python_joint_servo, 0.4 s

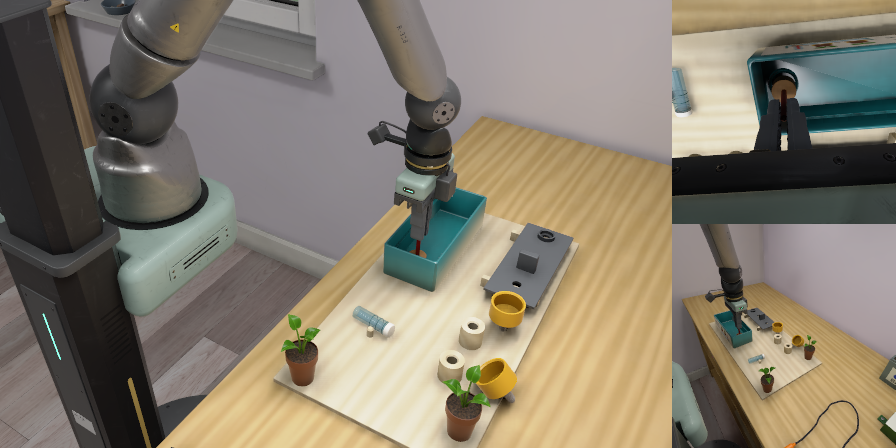R joints 71 32 16 124 -19 27 49, 263 -347 99, 0 0 -100, 100 1 0, 6. Torso joints 534. Camera -506 -671 722, 68 43 -60, 53 -85 0
arm.servo_j([1.246, 0.550, 0.285, 2.169, -0.327, 0.464, 0.857])
arm.gripper.move(0.006)
torso.move(0.534)

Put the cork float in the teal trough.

arm.servo_j([1.225, 0.581, 0.262, 2.170, -0.341, 0.430, 0.871])
